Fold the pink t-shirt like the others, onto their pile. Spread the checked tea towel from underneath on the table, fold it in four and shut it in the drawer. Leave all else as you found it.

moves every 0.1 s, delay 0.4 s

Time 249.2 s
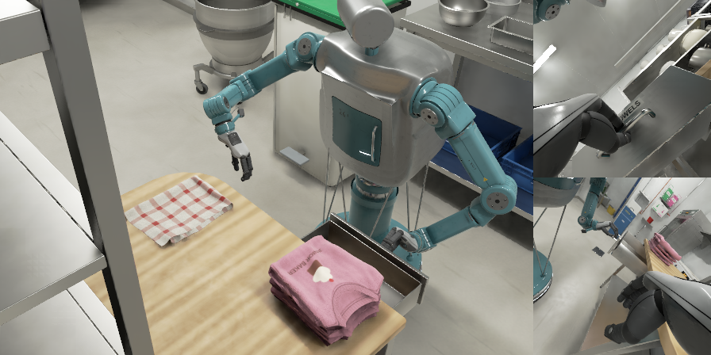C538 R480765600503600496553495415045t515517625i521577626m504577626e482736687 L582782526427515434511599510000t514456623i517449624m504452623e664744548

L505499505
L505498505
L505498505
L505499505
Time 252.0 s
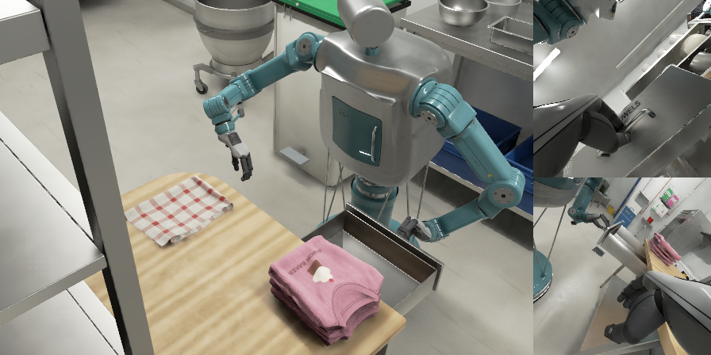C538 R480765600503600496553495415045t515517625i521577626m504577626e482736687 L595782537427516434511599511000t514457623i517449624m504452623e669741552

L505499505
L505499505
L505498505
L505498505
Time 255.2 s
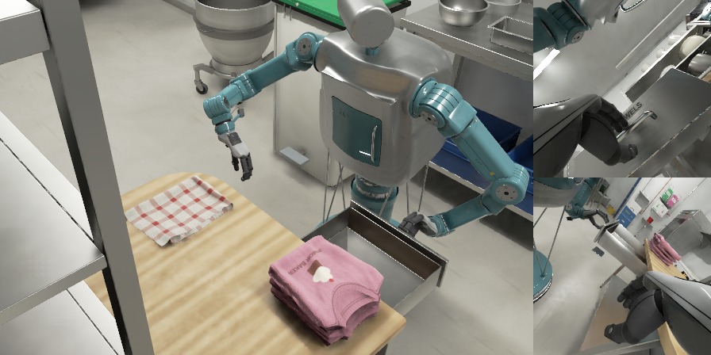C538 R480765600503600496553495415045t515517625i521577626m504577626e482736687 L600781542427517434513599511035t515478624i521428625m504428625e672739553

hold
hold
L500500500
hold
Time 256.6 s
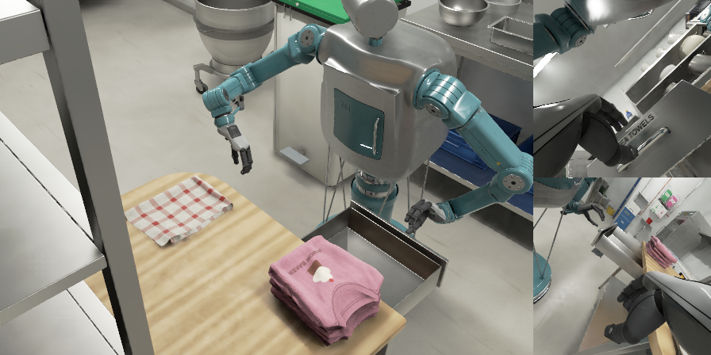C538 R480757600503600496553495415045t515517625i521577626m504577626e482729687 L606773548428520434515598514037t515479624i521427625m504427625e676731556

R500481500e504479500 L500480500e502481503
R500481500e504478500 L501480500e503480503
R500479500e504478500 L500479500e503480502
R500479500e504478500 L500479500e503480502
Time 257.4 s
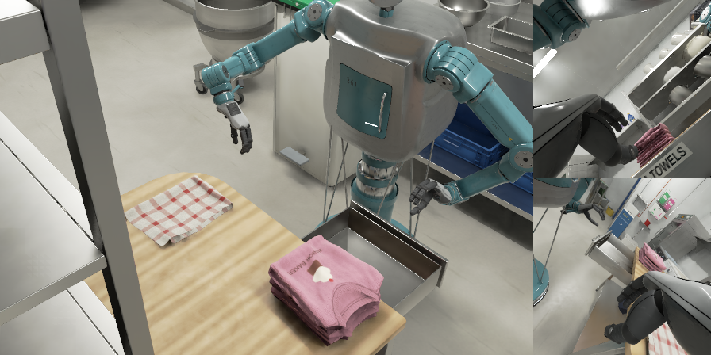C538 R480738600502600496553495415045t515517625i521577626m504577626e485710686 L606754548428520434515598514037t515479624i521427625m504427625e679713557

R500479500e503478499 L500479500e502480502
R500479500e503478499 L500479500e502480502
R500479500e503478499 L500479500e502480502
R500480500e503479499 L500480500e502480503
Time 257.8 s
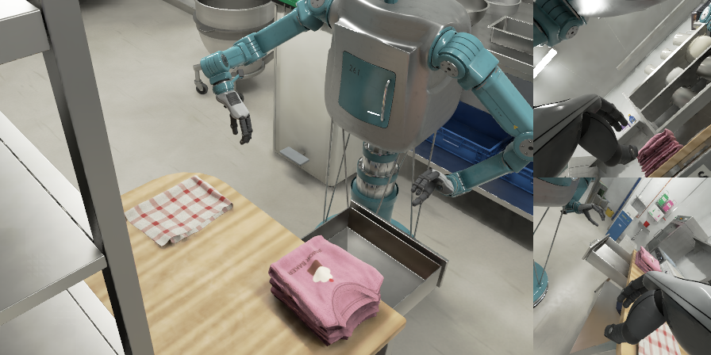C538 R480729600502600496553495415045t515517625i521577626m504577626e486700686 L606745548428520434515598514037t515479624i521427625m504427625e680704558

R500480500e503479499 L500480500e502480502
R500480500e503479499 L500480500e502480502
R500480500e503479499 L500479500e502480502
R500480500500500499500e503479499 L500480500e502480502
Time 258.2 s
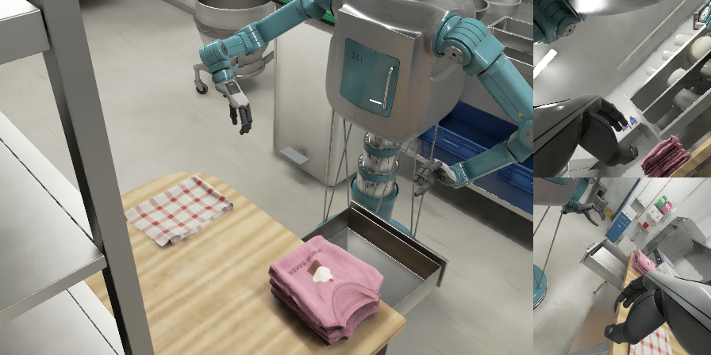C538 R480720600502600496553495415045t515517625i521577626m504577626e487691685 L606736548428520434515598514037t515479624i521427625m504427625e681696558

R500482500e503479499 L500481500e501480502
R500484500e504480499 L500484500e500482503
R500489500e504484499 L500488500e500486504
R500494500e502491499 L500493500e500491502
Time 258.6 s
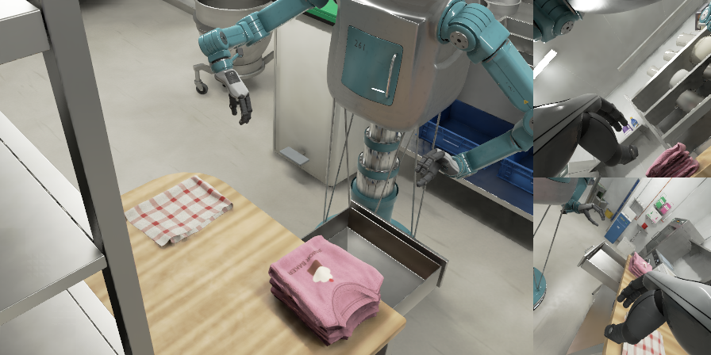C538 R480711600502600496553495415045t515517625i521577626m504577626e489682685 L606727548428520434515598514037t515479624i521427625m504427625e682687559

hold
hold
hold
hold
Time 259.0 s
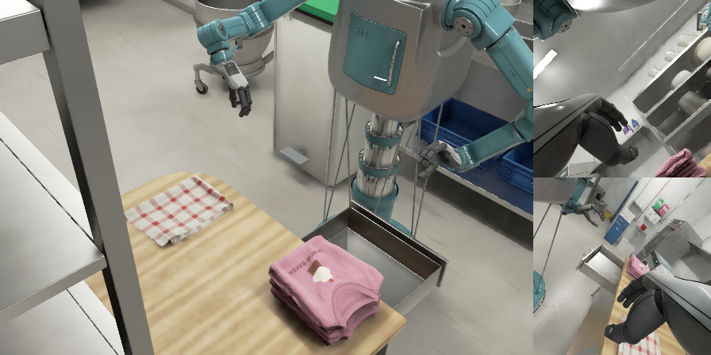C538 R480706600503600496553495415045t515517625i521577626m504577626e490674685 L606721548428520434515598514037t515479624i521427625m504427625e682680561

hold
R500501498500501500500t500503500i500498500m500498500 L495499498503501497500
R500502497500503500500t500505500 L490498495505501494500
R501504496500504500500t500509498i500496499m500497499 L487497494507501492500
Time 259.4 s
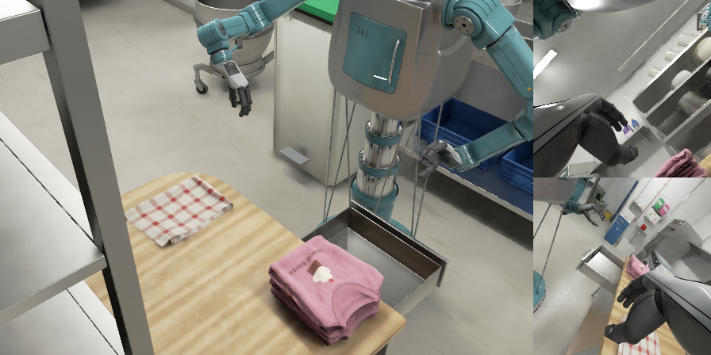C538 R480706600503600496553495415045t515517625i521577626m504577626e490673685 L606721548428521434515598514037t515479624i521427625m504427625e682679561

R501504496500505500500t500502500i500499500m500499500 L485497494507501492500
R501505495500505500500t500499500i500498500m500499500 L483497495508502491500
R502505495500505500500m500499500 L481497495508502490500
R502506494500506501500t500498500i500499500 L480497496509502489500
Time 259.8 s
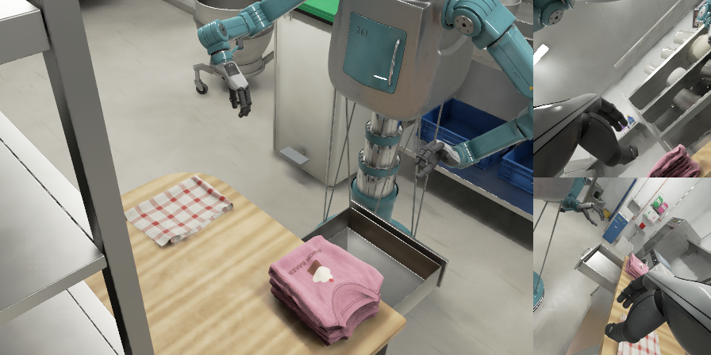C538 R480706600503600496551495414040t515520625i521575626m504575626e491674684 L603721547429528436521596518037t515479624i521427625m504427625e683677559

R502506494500506501500 L478497497509502488500
R501506494500507500500 L476497499510502488500
R501507494501507500500 L475497500510502488500
R502507494501507500500 L474498501510502488500
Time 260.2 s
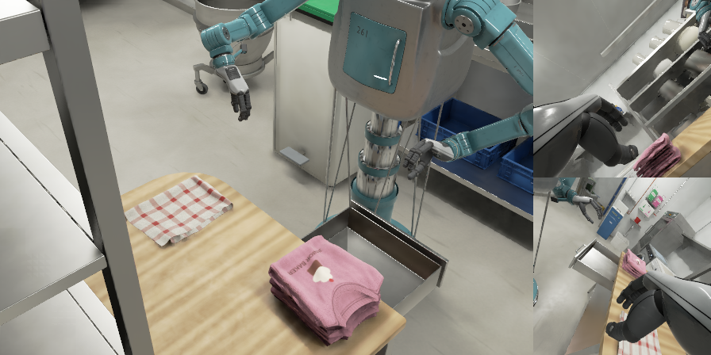C538 R481708597502600496544495410037t515521624i521573625m504574625e492675684 L596721545432545442535589529037t515479624i521427625m504427625e683673554

R502507494500507500500 L473498502511502487500
R502508493500507500500 L473497503511502487500
R502508493500507501500 L473497505511501487500
R502508493500507501500 L472498507511498489500
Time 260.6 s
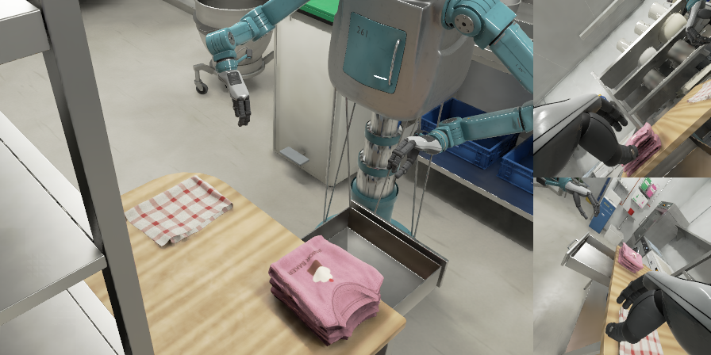C538 R481711595502600496535496406038t515521624i521573625m504573625e493677684 L586720545441564451551576540037t515479624i521427625m504427625e683670550

R503508493500507500500 L471499509511494490500
R503509493500507500500 L470501512511491491500
R502508493500507500500 L468502514511491491500e456538515
R502508493500506500500 L468503516511491491500e450536517
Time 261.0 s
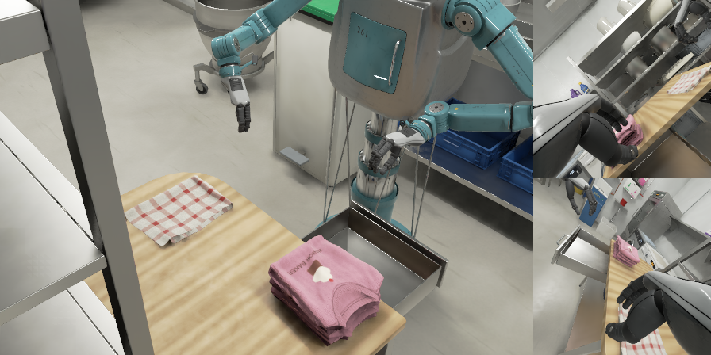C538 R482715592501600496525496403038t515521624i521573625m504573625e495679683 L574720547454581464564558550037t515479624i521427625m504427625e678673548

R502509493500506500500 L467504517510491491500e446532521
R502509494500506500500 L467504518510491491500e445527525
R502508494500507500500 L468504520510491492500e445520525
R503508494500506500500 L469504520509492492500
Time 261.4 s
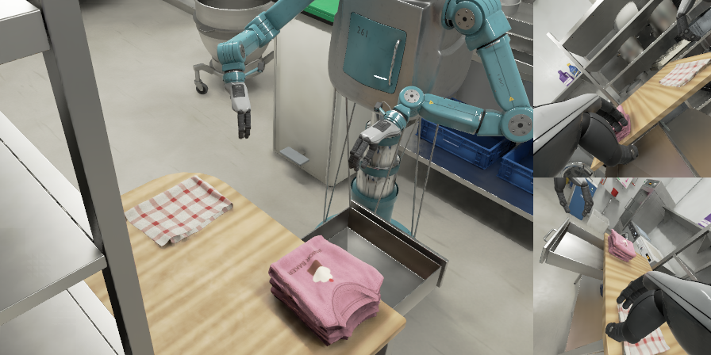C538 R483718589500600497515497401038t515521624i521573625m504573625e497681682 L562721552469591473563541566037t515479624i521427625m504427625e664688554

R503507494500505500500 L470504520508492493500
R502507494500505501500 L471504519508493493500
R502507495500505501500 L473505519507493494500
R502506495500504500500 L476505517506494495500
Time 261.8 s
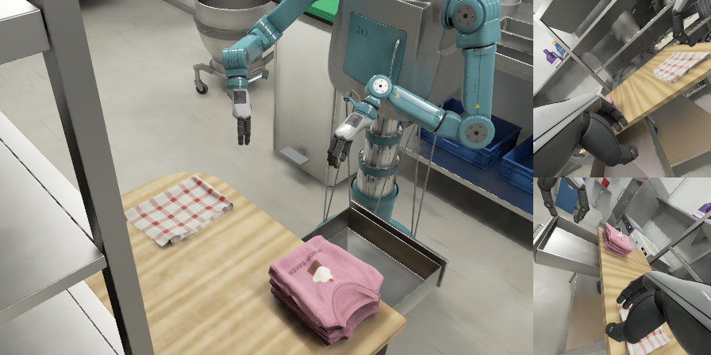C538 R484722586501600497505497400038t515521624i521573625m504573625e499683680 L549723561484598484557522579037t515479624i521427625m504427625e641700564

R502505496500504500500 L480503515505495496500
L488502509504497497500
hold
R500500499500500500500
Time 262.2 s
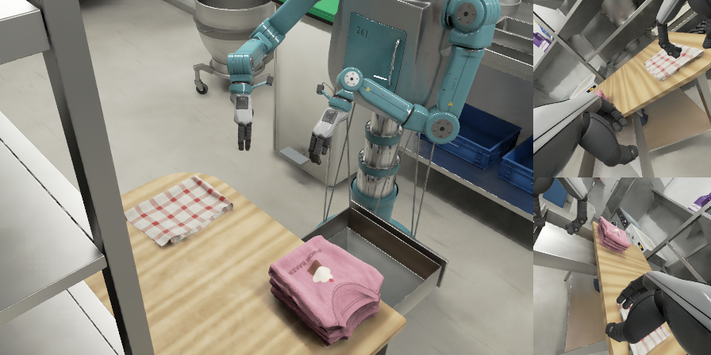C538 R485725584500600497498497400038t515521624i521573625m504573625e501685678 L537725569495600494550507586037t515479624i521427625m504427625e621703574

hold
hold
B500499501
B501494504
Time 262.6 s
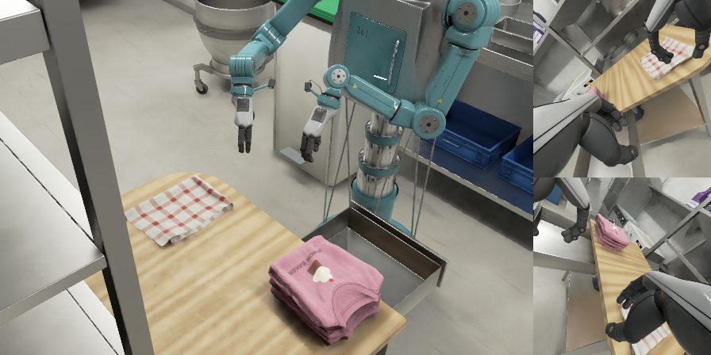C538 R485726583500600497495497400038t515521624i521573625m504573625e502686677 L533726572499600499547502588037t515479624i521427625m504427625e613702579

B503488509
B504482514
R498500501 B505476519
B507471523
B508466527
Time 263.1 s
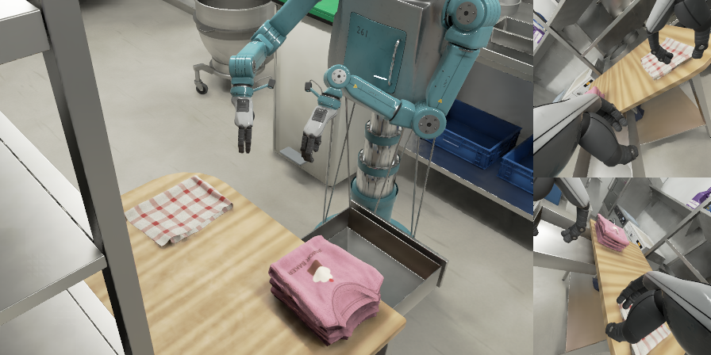C538 R485726583500600497496497400038t515521624i521573625m504573625e501686677 L533726572499600499547502589037t515479624i521427625m504427625e613702579

B509460531
B510455535
B512451538
B513448541
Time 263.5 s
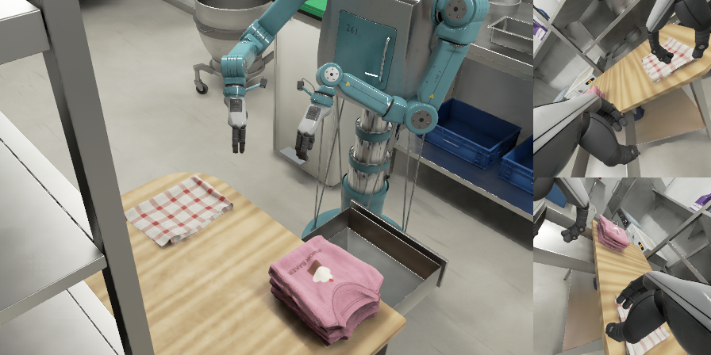C538 R480726583500600497501497400038t515521624i521573625m504573625e490686678 L528726575499600498541502591037t515479624i521427625m504427625e607702586

B514444544
B515441547
B516438550
B516435551
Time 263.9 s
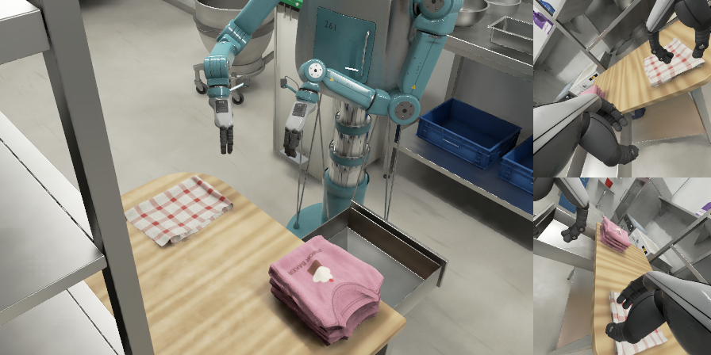C538 R470726581500600497512497401038t515521624i521573625m504573625e470686677 L519726579499600498531502595037t515479624i521427625m504427625e596702598

B517434552
B517433553
B518432554
B518431554
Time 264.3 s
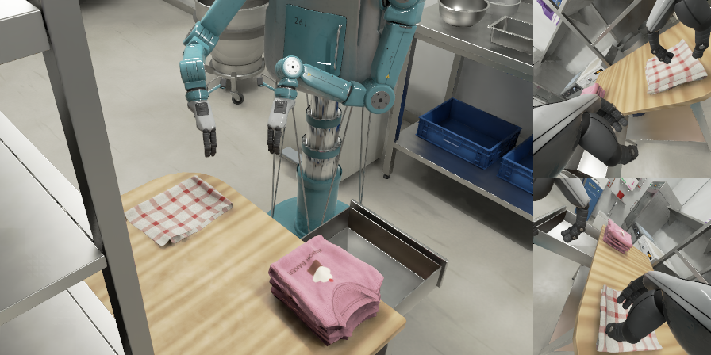C538 R457726577500600497526497404038t515521624i521573625m504573625e443686672 L505726582499600498517502598037t515479624i521427625m504427625e579702613

B517432554
B517433554
R501500500 B517434552
B516436550
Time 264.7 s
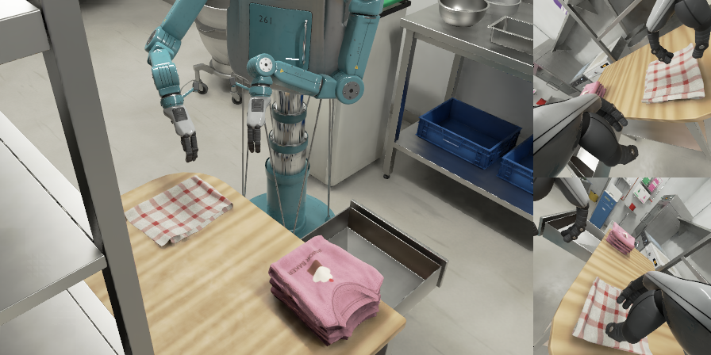C538 R442726571501600497542497409038t515521624i521573625m504573625e413686662 L490726584500600498501502600037t515479624i521427625m504427625e558702626

B516439549
B515441547
B514444544
B512448541
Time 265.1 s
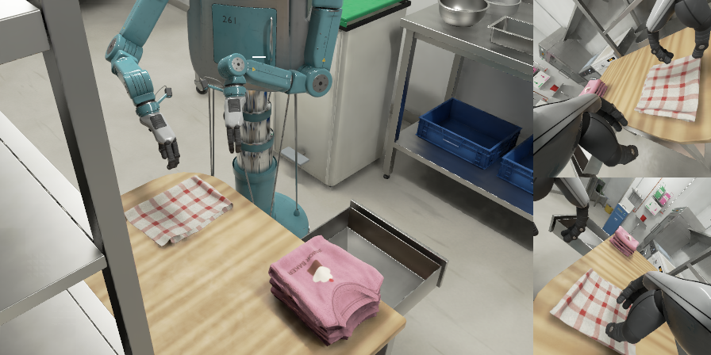C538 R430726562501600498557497418038t515521624i521573625m504573625e386686647 L474726582500600498484502599037t515479624i521427625m504427625e534702636

B511453538
B510457534
B509461530
B508466526
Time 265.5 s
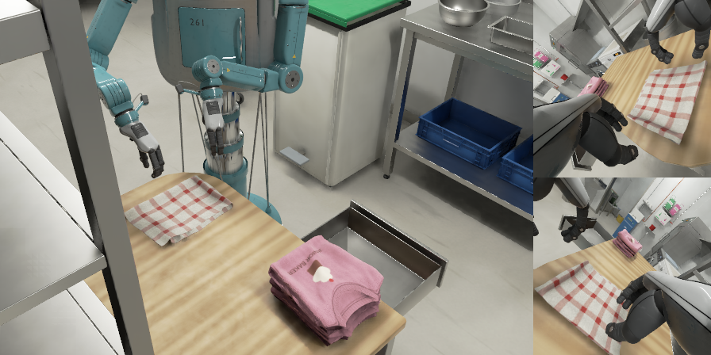C538 R420726552502600498568497427038t515521624i521573625m504573625e364686630 L460726579500600498469502595037t515479624i521427625m504427625e512702641

B506472522
B505478518
B504484513
B502490508
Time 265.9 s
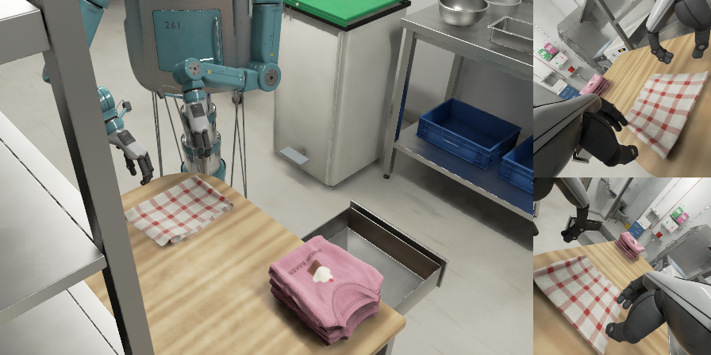C538 R413726544502600498576497435038t515521624i521573625m504573625e349686615 L451726575501600498459502591037t515479624i521427625m504427625e495702643

B501495504
hold
hold
hold
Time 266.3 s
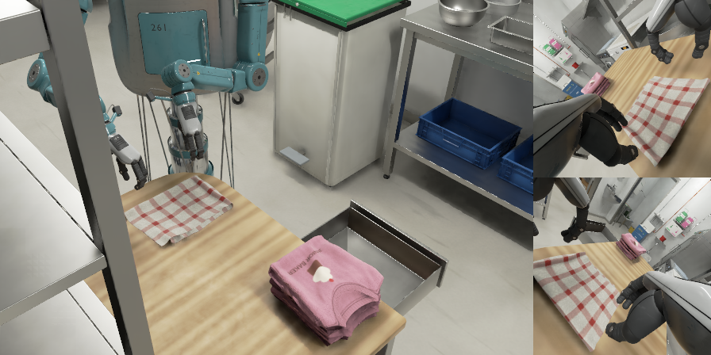C538 R410726540502600498579497439038t515521624i521573625m504573625e342686607 L446726573501600498454502589037t515479624i521427625m504427625e486702642

hold
R500506500 L500506499
R501512500 L500512498
R501517500500501500500 L501517498
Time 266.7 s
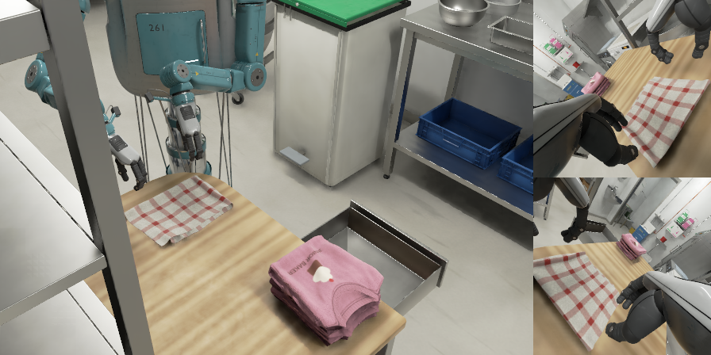C538 R410726539502600498580497440038t515521624i521573625m504573625e341686606 L446726573501600498453502588037t515479624i521427625m504427625e485702643

R501519499 L501519498500499500500
R501522499500501500500 L501521498
R502522499 L500522497
R502523500500501500500 L501523497499500500500
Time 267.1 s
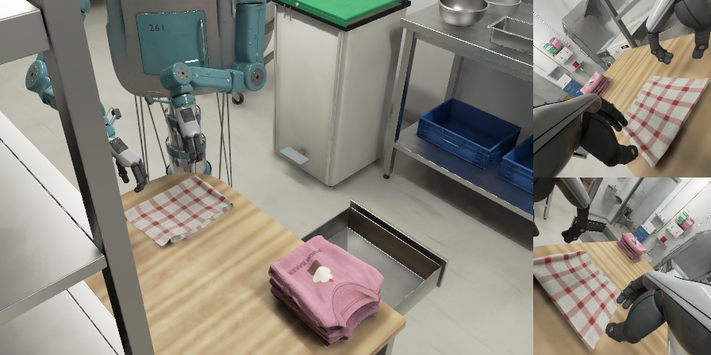C538 R410729539502600498580497440038t515521624i521573625m504573625e342687607 L446729572501600499453502588037t515479624i521427625m504427625e486702643

R502522499 L501522497499499500500
R502521499500501500500 L500521498
R502520499 L500520497
R501518500 L501518497
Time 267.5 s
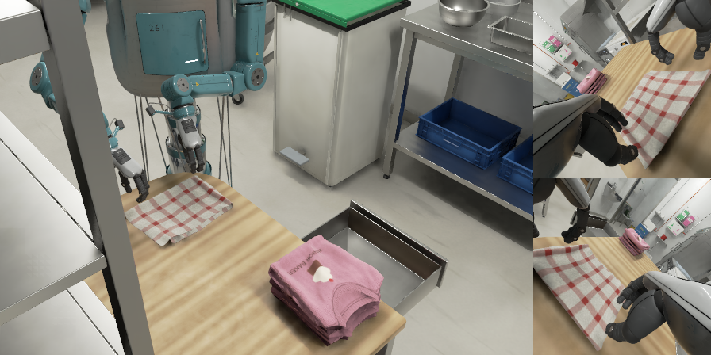C538 R411737539502600498579497439038t515521624i521573625m504573625e344689608 L446737571501600499453502588037t515479624i521427625m504427625e486702645

R501515500 L501514498e501499498
R501508500500501500500 L500508499e502499498
R500503500 Le501500499
hold
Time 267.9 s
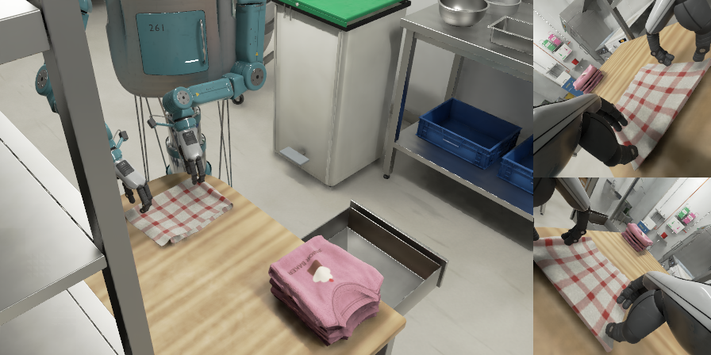C538 R412746538502600499578497438038t515521624i521573625m504573625e347691609 L446747570501600498452502588037t515479624i521427625m504427625e485703646

hold
hold
L500501500
R500502500 L500503500
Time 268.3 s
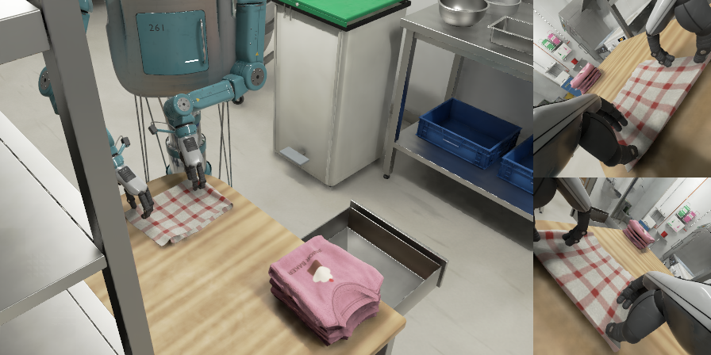C538 R412751539502600499578497437038t515521624i521573625m504573625e349691609 L446751569501600498452502588037t515479624i521427625m504427625e486702645

R500504500 L500504500
R500505500 L500504500500499500500
R500505500 L500505500
R500505500 L500505500
R500505500 L500505500
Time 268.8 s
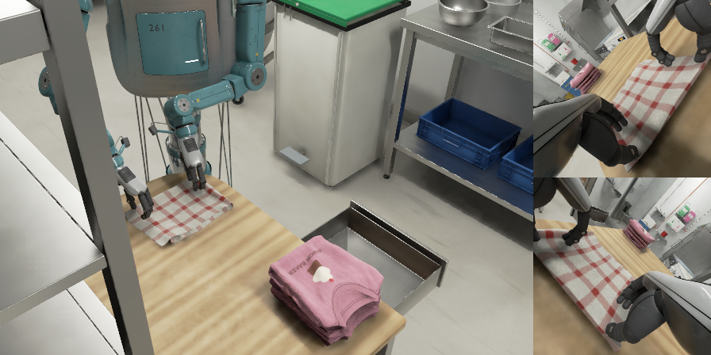C538 R412751539502600498578497437038t515521624i521573625m504573625e349691609 L446751569501600498452502588037t515479624i521427625m504427625e486702645

R500500500 L500498500
hold
hold
hold
